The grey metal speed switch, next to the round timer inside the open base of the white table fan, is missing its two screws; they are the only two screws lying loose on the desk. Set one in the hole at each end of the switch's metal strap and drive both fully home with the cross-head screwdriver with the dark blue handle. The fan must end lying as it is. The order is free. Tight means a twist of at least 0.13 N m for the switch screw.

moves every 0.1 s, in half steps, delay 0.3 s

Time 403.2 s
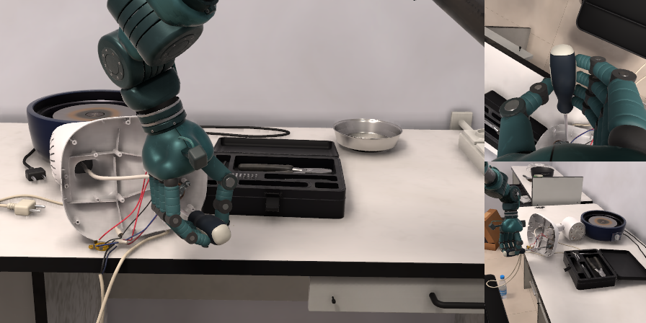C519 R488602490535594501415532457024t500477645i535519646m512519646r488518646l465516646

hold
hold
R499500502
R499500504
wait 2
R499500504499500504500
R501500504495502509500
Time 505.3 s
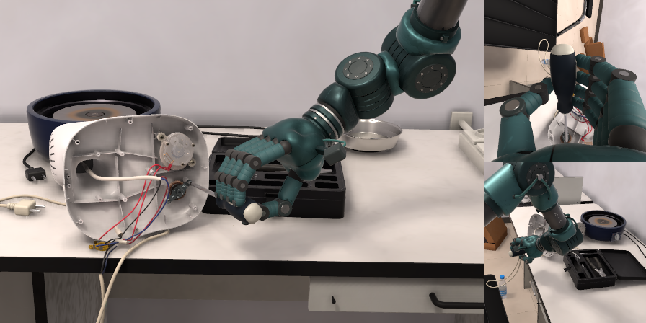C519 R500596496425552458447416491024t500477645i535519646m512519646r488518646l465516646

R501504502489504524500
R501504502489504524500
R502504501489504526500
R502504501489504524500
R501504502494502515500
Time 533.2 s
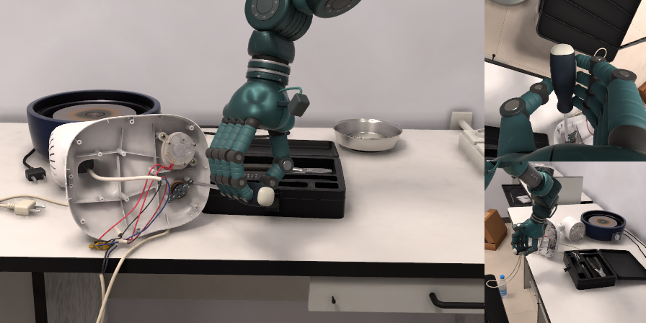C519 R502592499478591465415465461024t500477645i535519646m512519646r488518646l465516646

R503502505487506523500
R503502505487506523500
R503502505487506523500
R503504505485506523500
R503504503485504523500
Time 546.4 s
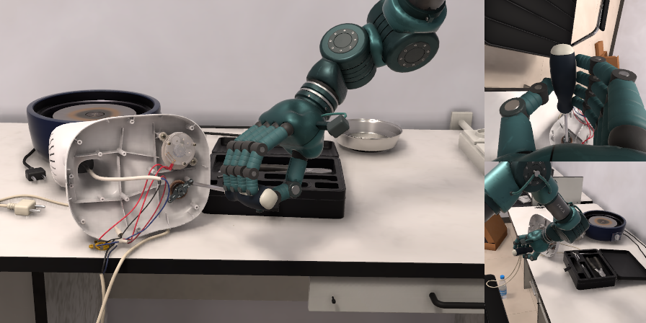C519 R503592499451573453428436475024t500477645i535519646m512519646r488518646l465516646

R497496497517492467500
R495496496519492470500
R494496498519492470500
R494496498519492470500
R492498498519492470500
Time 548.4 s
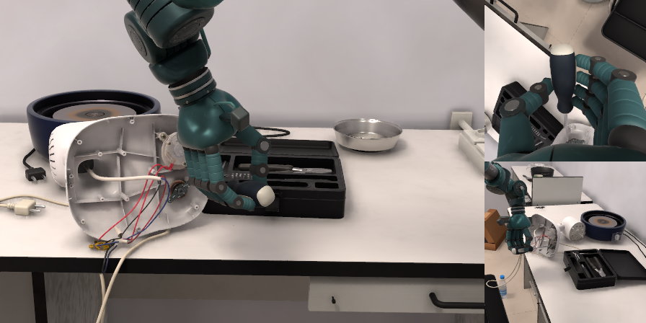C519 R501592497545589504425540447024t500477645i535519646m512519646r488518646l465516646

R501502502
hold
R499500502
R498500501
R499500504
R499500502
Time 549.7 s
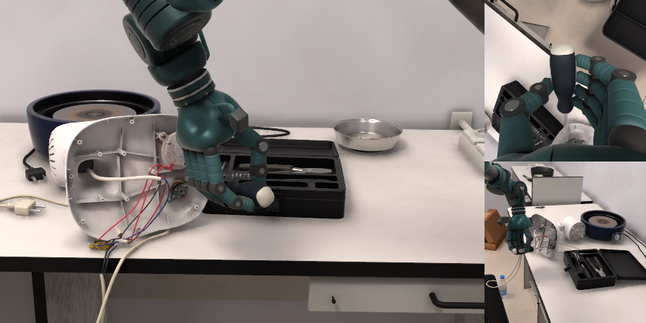C519 R501592498545589504425540447024t500477645i535519646m512519646r488518646l465516646

R501498504496502505500
R501498504493504509500
R501498504492504512500
R501500504492504514500
R501500504491504516500
R501500504491504518500
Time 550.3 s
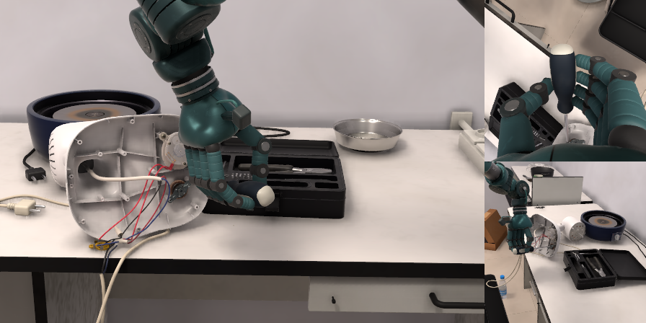C519 R501592498541591500422534447024t500477645i535518646m512519646r488518646l465516646

R501498504488504520500
R503498505488506522500
R503498505487506523500
R503500505487506525500
R503500505485506525500
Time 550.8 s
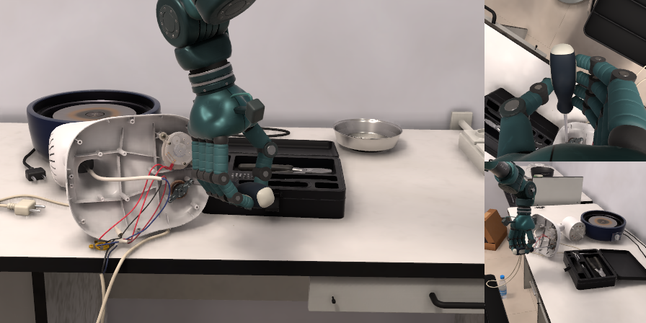C519 R501592498526596490416517448024t500477645i535519646m512519646r488518646l465516646

R503500505485506523500
R503500505485506523500
R503500505487506523500
R503500505487506523500
R503500505485506523500
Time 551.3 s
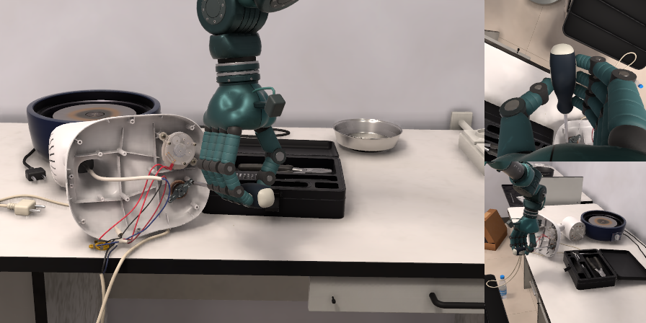C519 R502592499503597477412492453024t500477645i535519646m512519646r488518646l465516646

R503500505485506525500
R503502505485506525500
R503502505487506523500
R503502505487506523500
R503500505485506523500
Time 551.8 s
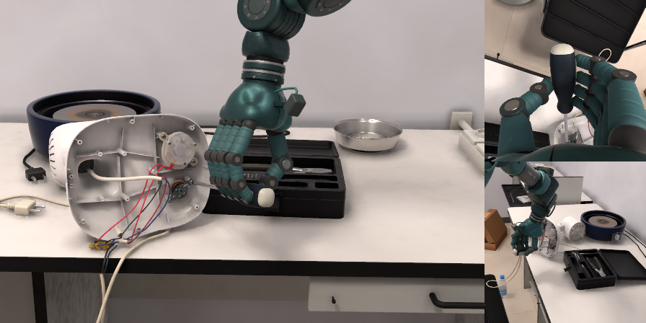C519 R502592499484593467414471459024t500477645i535519646m512519646r488518646l465516646

R503502505485506523500
R503502505487506523500
R503502505487506523500
R503502505487506523500
R503504505485506523500
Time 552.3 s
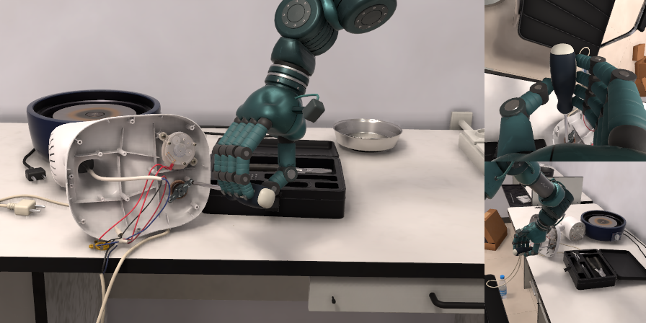C519 R503592499465584458420450467024t500477645i535519646m512519646r488518646l465516646

R503504505487506523500
R503504503487506523500
R503504505487506523500
R501504504485504523500
R501504504485506523500
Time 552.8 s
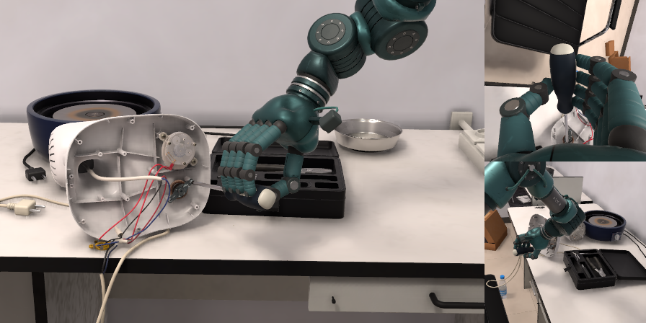C519 R503593499447570452430432478024t500477645i535519646m512519646r488518646l465516646

R501504502487506523500
R501504502487506523500
R503504505487506523500
R501504504485506523500
R501504502485506523500
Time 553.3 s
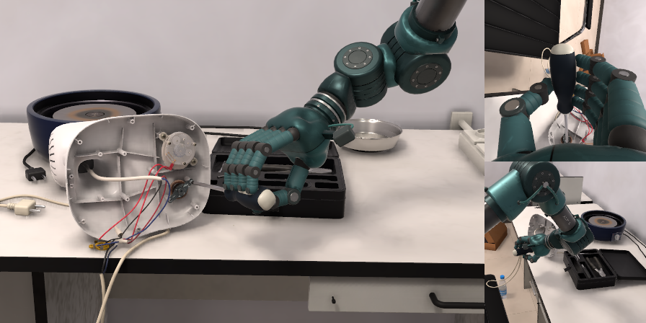C519 R503593499433552448444418490024t500477645i535519646m512519646r488518646l465516646

R501506502487506523500
R501504502487506523500
hold
R499502504
R499500502499500502500
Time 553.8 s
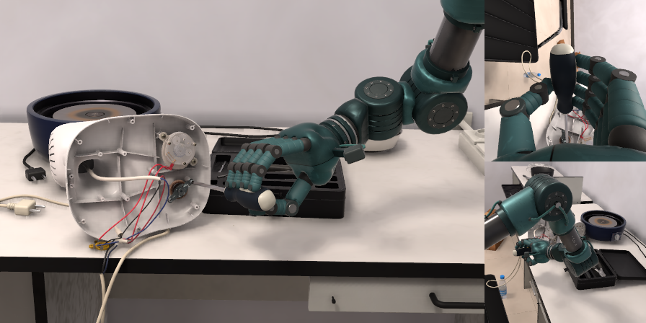C519 R504594500421531447462408502024t500477645i535519646m512519646r488518646l465516646

hold
hold
R502500501
R504498499
R503498497
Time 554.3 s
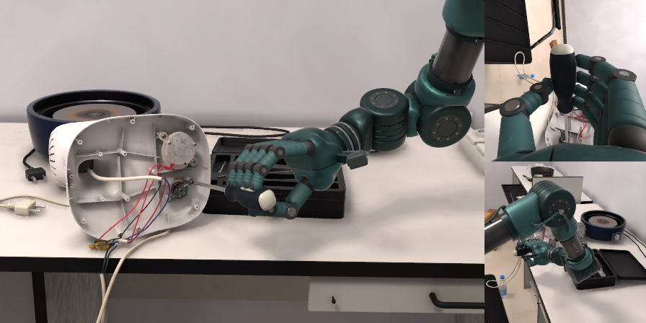C519 R504594500420529447464407504024t500477645i535519646m512519646r488518646l465516646

R501498496501498498500
R499498498508496488500
R498496499515494477500
R498494499516494471500
R498494499517492469500
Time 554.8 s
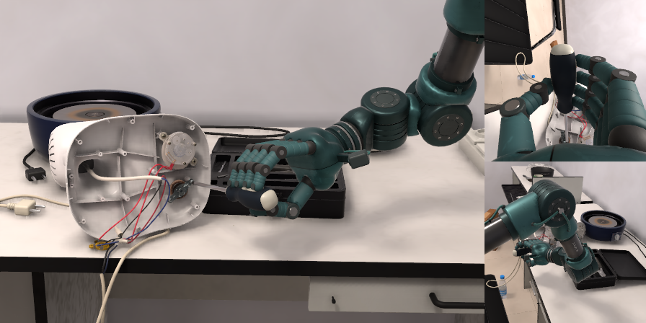C519 R504594499423535447459409500024t500477645i535519646m512519646r488518646l465516646

R496494499519492470500
R496492499519492470500
R496492499519492470500
R496494501519492468500
R494494498519492468500
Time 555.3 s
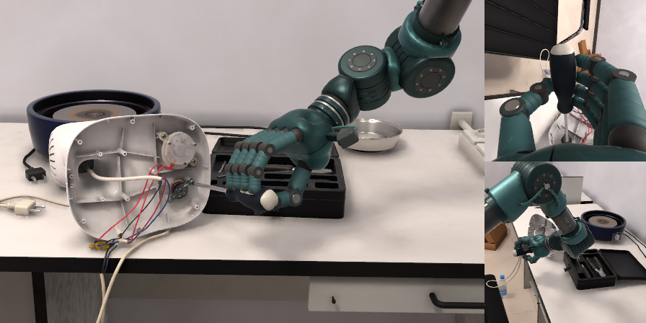C519 R504593499438559449439422485024t500477645i535519646m512519646r488518646l465516646

R494494498519492468500
R496496499519492470500
R496496499519492470500
R495496496519492470500
R493496496519492468500
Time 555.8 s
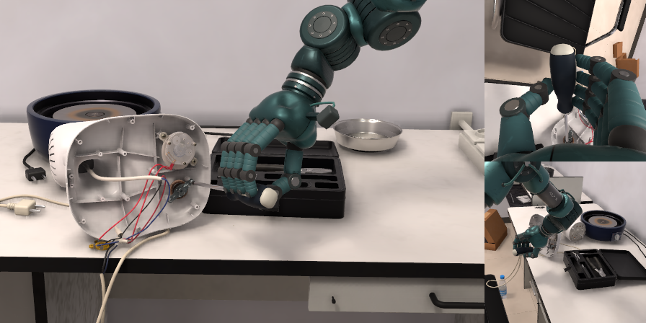C519 R503592499461581457422446469024t500477645i535518646m512519646r488518646l465516646

R495498496517492467500
R494496498517492469500
R494498498519492470500
R493498496519492470500
R493500496519492468500
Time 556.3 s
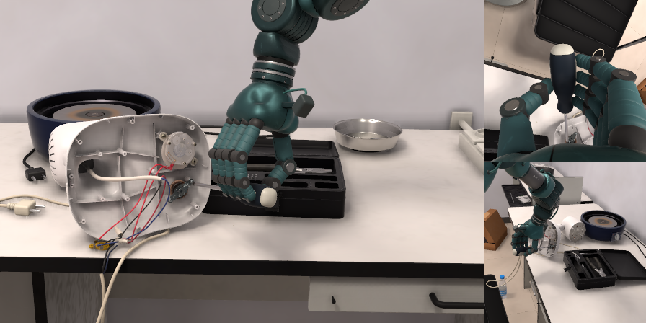C519 R503592499488594468413474457024t500477645i535518646m512519646r488518646l465516646

R495500496519492468500
R495500496519492470500
R495500496519492470500
R493502496519492468500
R493502496519492468500
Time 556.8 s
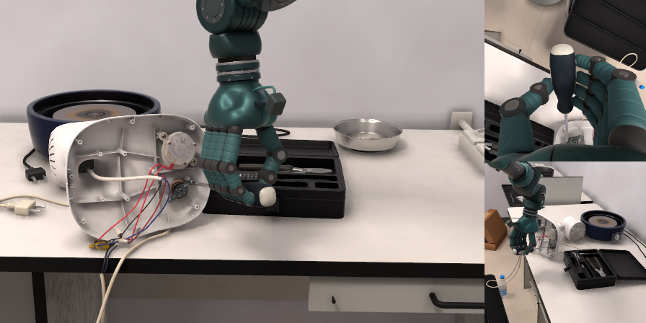C519 R502591498518597486414508449024t500477645i535518646m512519646r488518646l465516646

R495502496519490468500
R495504496519492470500
R497504497512494480500
R499502498
hold
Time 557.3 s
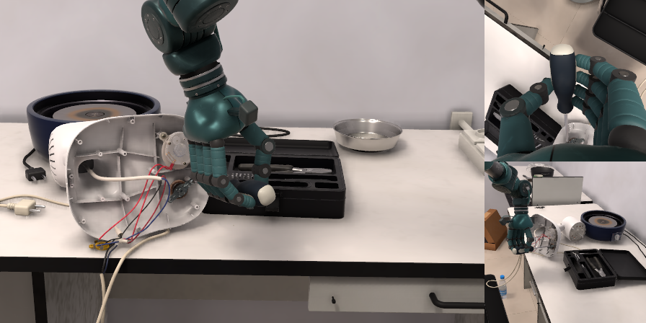C519 R501592497543590502424538448024t500477645i535518646m512519646r488518646l465516646

R500500500501500498500
hold
hold
hold
R499500502
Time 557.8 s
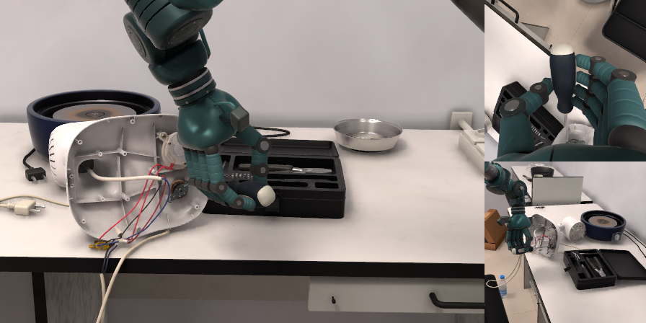C519 R501592497545589503425540447024t500477645i535518646m512519646r488518646l465516646

hold
R501500502
R501500502
R499500502
R498500501
R499500502
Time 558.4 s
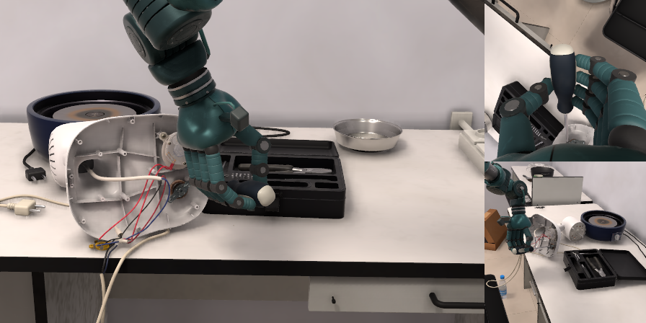C519 R501592498545589503425540447024t500477645i535518646m512519646r488518646l465516646

hold
hold
hold
hold
hold
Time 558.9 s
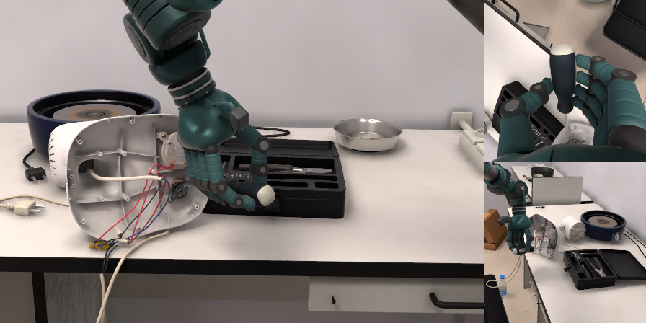C519 R501592498545589503425540447024t500477645i535518646m512519646r488518646l465516646

R498500501
hold
R499500502
R499500504498502506500
R501500504495502511500
R501498504492504514500
R501498504492504514500
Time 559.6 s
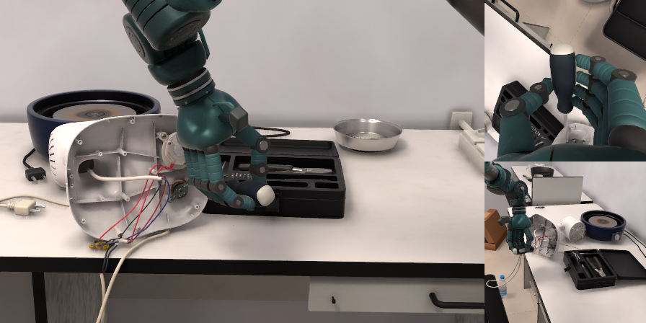C519 R501592498544590503424539448024t500477645i535518646m512519646r488518646l465516646

R501500504491504516500
R501500504491504518500
R501498504488504520500
R501498504488506522500
R503498505487506523500
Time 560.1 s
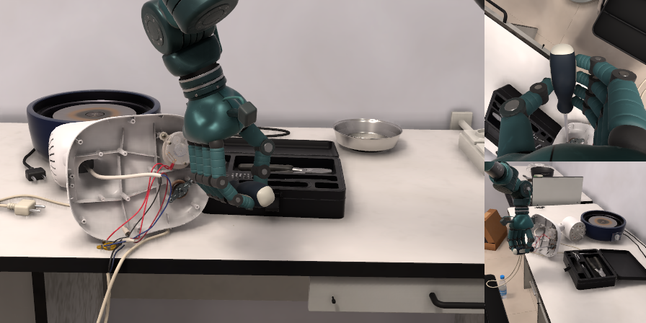C519 R501592499534594496419527448024t500477645i535519646m512519646r488518646l465516646

R503500505485506523500
R503500505485506523500
R503500505485506525500
R503500505487506525500
R503500505487506523500
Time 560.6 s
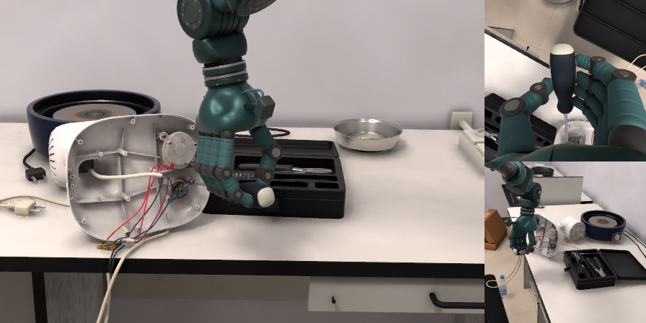C519 R501592499516597484414506450024t500477645i535519646m512519646r488518646l465516646

R503500505487506523500
R503500505485506523500
R503500505485506523500
R503500505485506523500
R503500505487506523500
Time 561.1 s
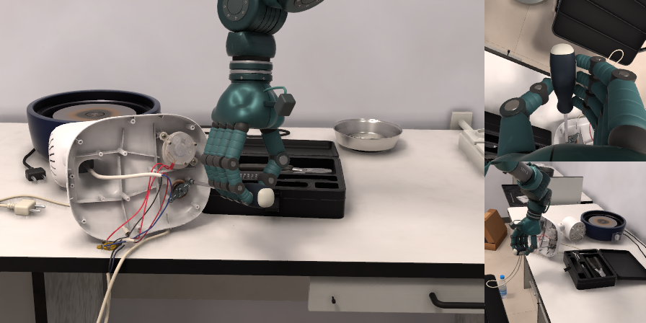C519 R502592499495596473412483455024t500477645i535519646m512519646r488518646l465516646

R503502505487506523500
R503502503485506523500
R503502503485506523500
R503502505487506525500
R503502503487506523500
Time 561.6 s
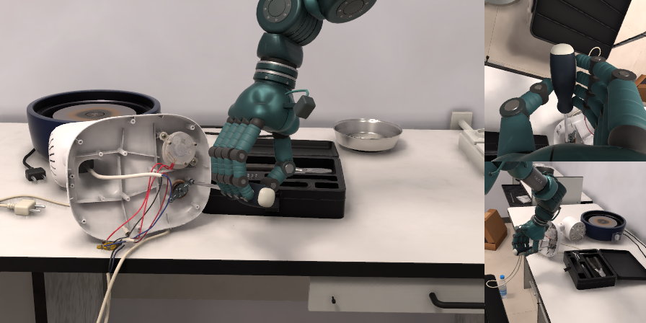C519 R502592499475589463416461463024t500477645i535519646m512519646r488518646l465516646

R503502503487504523500
R503504505485504523500
R503504505485506523500
R503504503487506523500
R503502503487506523500
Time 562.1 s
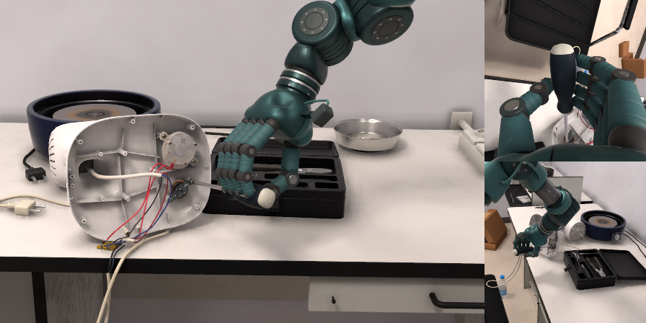C519 R503593499456578455424441472024t500477645i535519646m512519646r488518646l465516646

R501504502485506523500
R501504502485506523500
R503504503487506523500
R501504502487506523500
R501504502487504523500
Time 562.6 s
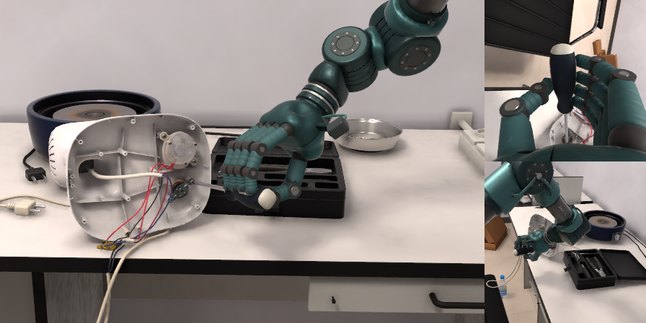C519 R503593500438560449438423485024t500477645i535518646m512519646r488518646l465516646

R501504502485504523500
R503504503485506523500
R501504502487506523500
R501504502488506522500
R501504502492504514500
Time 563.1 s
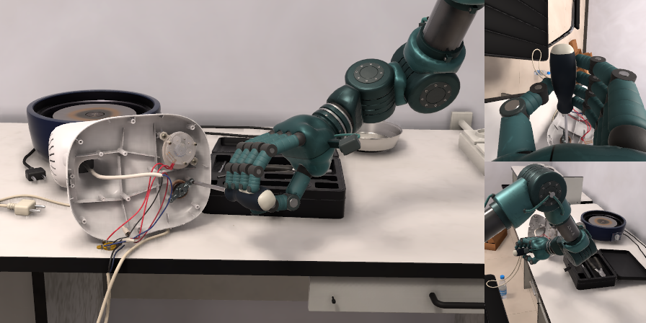C519 R504594500425540447454411498024t500477645i535518646m512519646r488518646l465516646

R499502502
hold
hold
R502500501
R504498499
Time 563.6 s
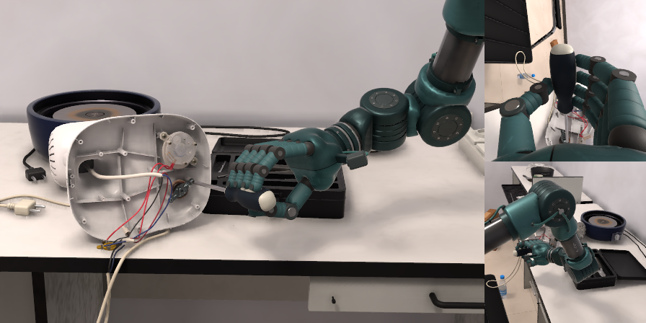C519 R504594500420529447464407504024t500477645i535518646m512519646r488518646l465516646

hold
R501498496501498498500
R499496498505496489500
R499494498512494478500
R498494499518492472500
R498494499519492468500
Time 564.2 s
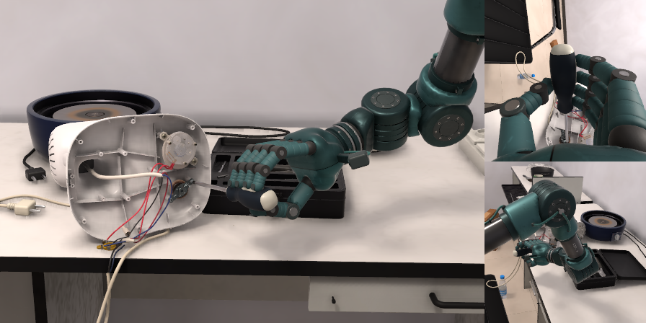C519 R505594499421531447462407503024t500477645i535518646m512519646r488518646l465516646

R496494499519492470500
R496494499519492470500
R496494499517492469500
R496494499517492469500
R496494499519492468500
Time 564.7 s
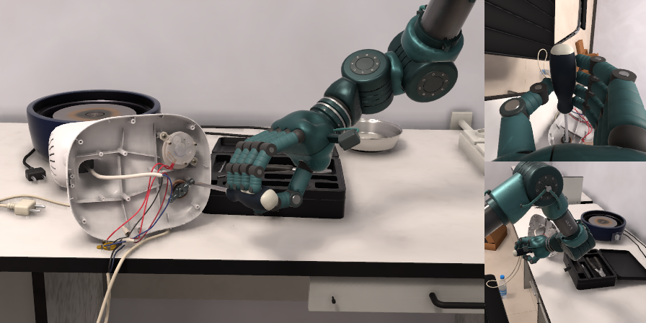C519 R504593499436557448441421487024t500477645i535518646m512519646r488518646l465516646

R496494501519492468500
R494494498519492470500
R494496498519492470500
R495496496519492470500
R495498496519492468500
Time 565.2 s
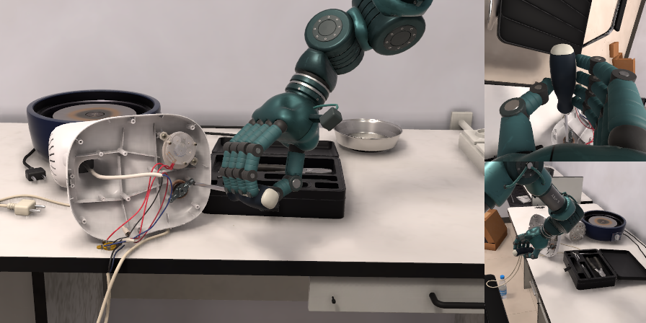C519 R504592499459579455423443471024t500477645i535518646m512519646r488518646l465516646

R494496498519492468500
R494496498519492470500
R494498498519492470500
R495500496519492470500
R493500496519492470500
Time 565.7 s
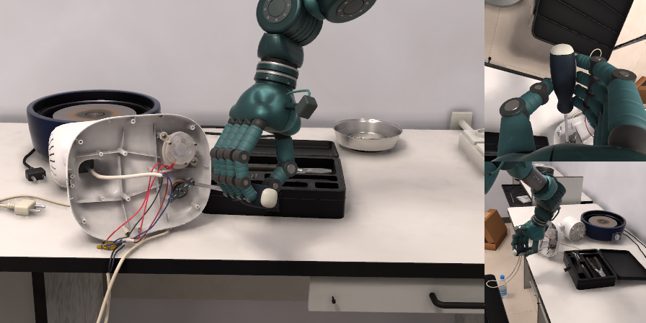C519 R503592499485593467414472458024t500477645i535518646m512519646r488518646l465516646

R493498496519492468500
R495500496519492468500
R495500496519492470500
R495502496519492470500
R493502496519492468500
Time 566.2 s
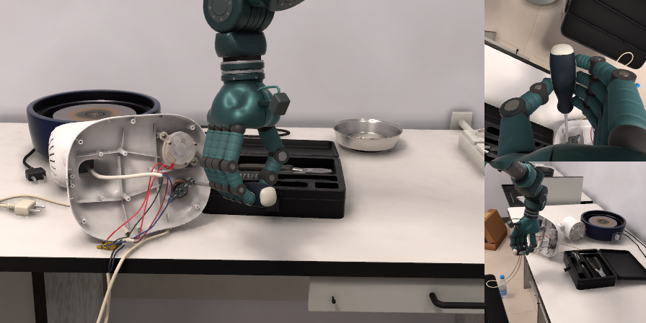C519 R502592498516597484414506450024t500477645i535518646m512519646r488518646l465516646

R493504496519492468500
R495504496517492469500
R497504497512494480500
R499502498
hold
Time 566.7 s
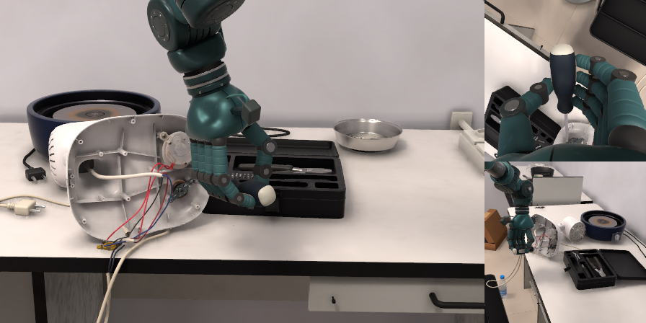C519 R501592498539592499422533448024t500477645i535518646m512519646r488518646l465516646

R500502500501500498500
hold
R500500500
hold
R499500502
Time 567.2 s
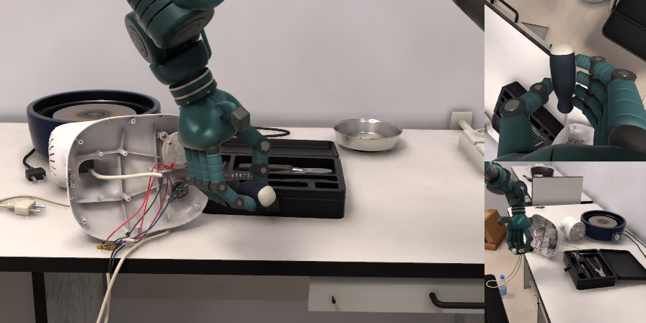C519 R501592498545589503425540448024t500477645i535518646m512519646r488518646l465516646

hold
R499500504
hold
hold
R499500502
hold
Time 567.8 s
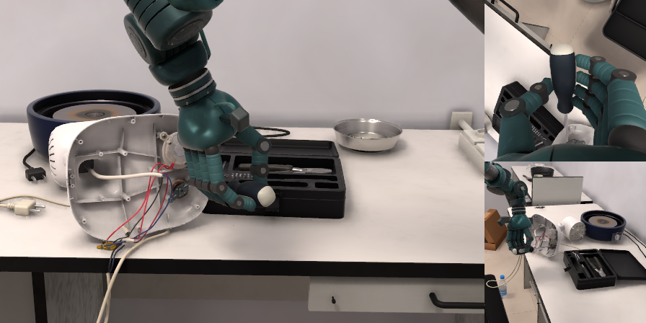C519 R501592498545589503425540447024t500477645i535518646m512519646r488518646l465516646

hold
hold
hold
hold
R499500502
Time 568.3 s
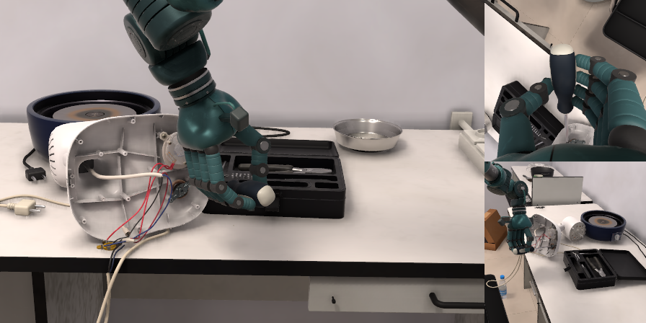C519 R501592498545589503425540447024t500477645i535518646m512519646r488518646l465516646

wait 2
R499500504498500506500
R501498504495502511500
R501498504492504512500
R501498504492504514500
R501500504491504516500
R501498504491504518500
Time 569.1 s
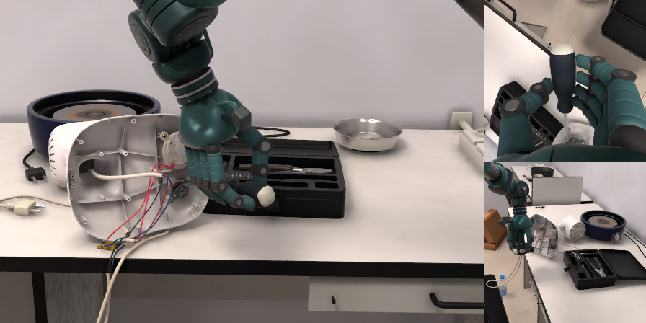C519 R501592499540592500422534447024t500477645i535518646m512519646r488518646l465516646

R501498504488504520500
R501500504488506522500
R503500505487506523500
R503500505485506525500
R503498505485506525500
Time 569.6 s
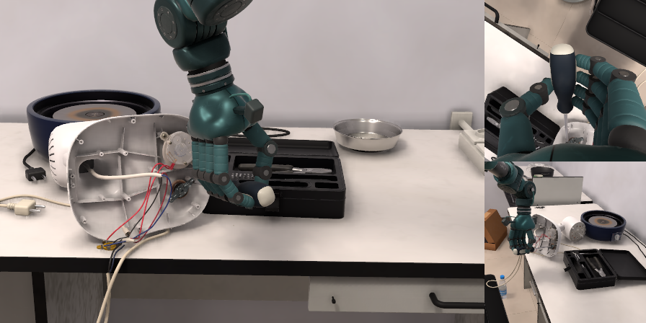C519 R501592499528596492417519448024t500477645i535518646m512519646r488518646l465516646

R503498505485506523500
R501500504487506523500
R503500505487506523500
R503500505487506525500
R503500505485504523500
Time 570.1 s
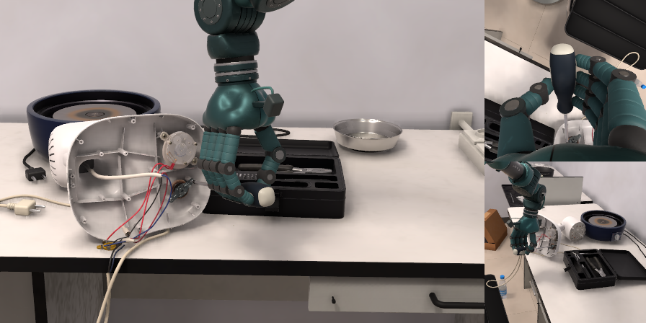C519 R502592499508598479413497452024t500477645i535519646m512519646r488518646l465516646

R503500505485504523500
R503500505487506523500i500487495l500492498
R503502505487506525500
R503502503485506523500
R503502503485506523500
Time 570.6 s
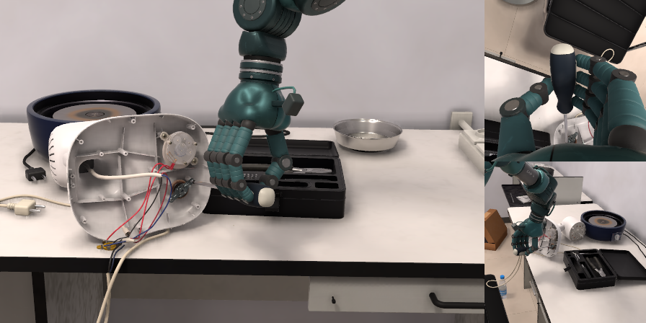C519 R502592499487594468413474458024t500477645i535519646m512519646r488518646l465516646

R503502505487506523500
R503502505487504523500
R503502505485504523500
R503502503485506525500
R503504503487506525500
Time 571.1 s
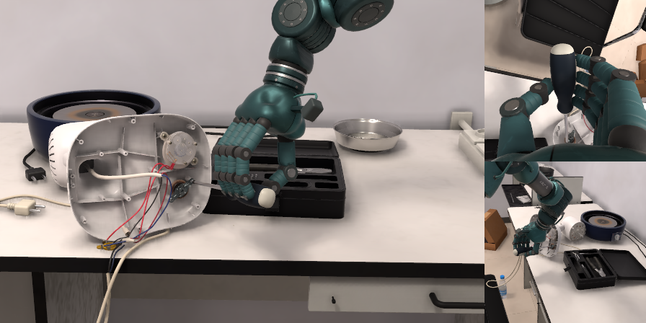C519 R503593500467585460419453466024t500477645i535518646m512519646r488518646l465516647

R501504502487506523500
R501504502485504523500
R503502505485504523500
R503504505487506523500
R501504502487506523500
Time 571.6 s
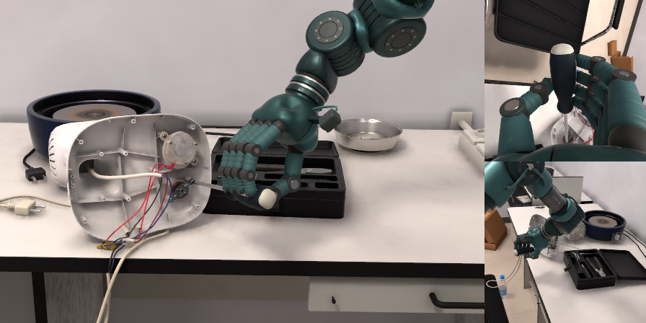C519 R503593500449572453429434477024t500477645i535518646m512519646r488518646l465516647

R501504502487506523500
R501504502485504523500
R501504502485504523500
R501504502485506523500
R501504502487506523500
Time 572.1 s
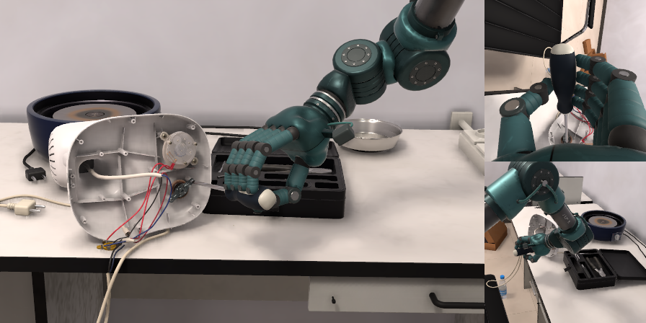C519 R504593500433554449443419489024t500477645i535518646m512519646r488518646l465516647

R501504502487504523500
R501504502488504522500
R501504502492504514500
R499502502496502507500
hold
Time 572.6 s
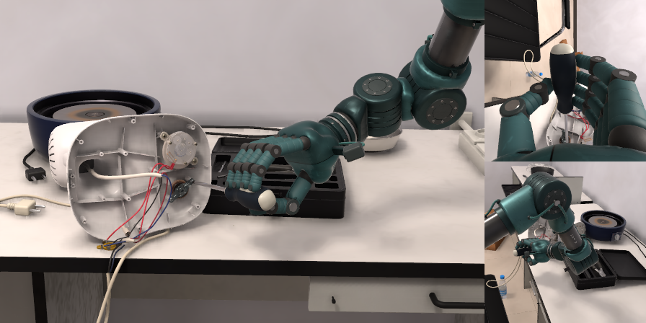C519 R504594500423534447459409501024t500477645i535518646m512519646r488518646l465516647

hold
R500500500
R502498499r500490497l500491497
R503498497
R503498497501498498500
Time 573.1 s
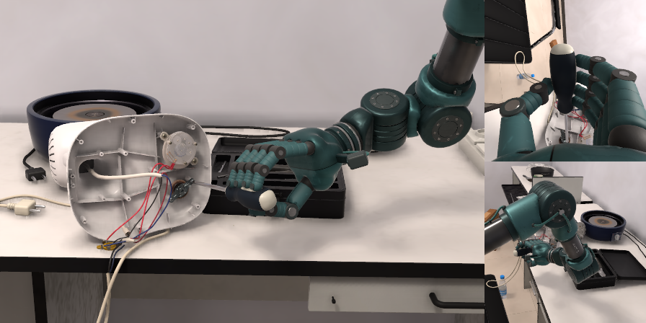C519 R504594500420529447464407504024t500477645i535518646m512519646r488518646l465516647

R501498498508496488500
R498494499515494477500
R496492499518492472500
R496494499517492469500
R498494499517492469500
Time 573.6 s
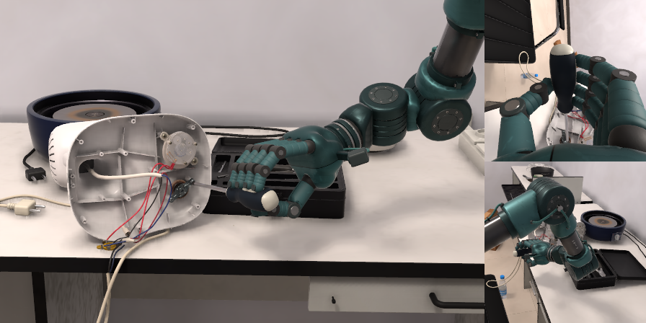C519 R505594499424538447456410499024t500477645i535518646m512519646r488518646l465516647

R496494499519492470500
R496494499519492470500
R496494499519492468500
R496494499519492468500
R494494498519492470500
